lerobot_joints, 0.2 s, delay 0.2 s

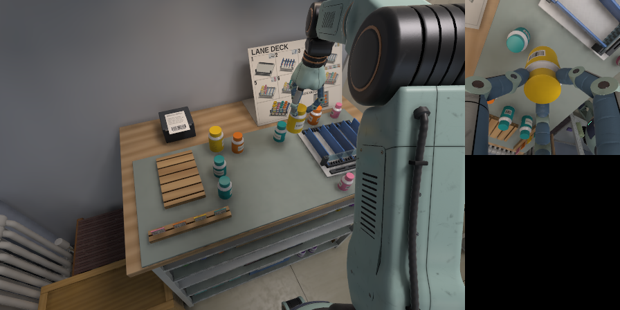R joints 22 29 73 4 71 154, 530 -207 1063, 0 1 -100, -100 -5 0, 38, tips 0 -26 146, 22 13 146, -25 15 146. Torso joints 272. Base. Head -19 50. Camera 46 185 1518, 61 -21 -76, -32 -95 0
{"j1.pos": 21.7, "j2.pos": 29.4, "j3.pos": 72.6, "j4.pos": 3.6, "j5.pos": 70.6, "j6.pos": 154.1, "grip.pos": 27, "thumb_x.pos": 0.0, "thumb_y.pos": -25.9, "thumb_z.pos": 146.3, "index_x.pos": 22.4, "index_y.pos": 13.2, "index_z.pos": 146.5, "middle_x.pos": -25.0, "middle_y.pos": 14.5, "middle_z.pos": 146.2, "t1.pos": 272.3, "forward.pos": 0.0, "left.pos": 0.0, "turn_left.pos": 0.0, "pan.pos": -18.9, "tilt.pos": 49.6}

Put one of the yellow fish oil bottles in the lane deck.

{"j1.pos": 31.4, "j2.pos": 28.1, "j3.pos": 77.8, "j4.pos": 4.7, "j5.pos": 67.5, "j6.pos": 157.1, "grip.pos": 16, "thumb_x.pos": 0.0, "thumb_y.pos": -15.3, "thumb_z.pos": 142.1, "index_x.pos": 6.7, "index_y.pos": 4.2, "index_z.pos": 139.6, "middle_x.pos": -10.2, "middle_y.pos": 6.6, "middle_z.pos": 140.3, "t1.pos": 272.4, "forward.pos": 0.0, "left.pos": -0.1, "turn_left.pos": 0.0, "pan.pos": -18.9, "tilt.pos": 49.6}
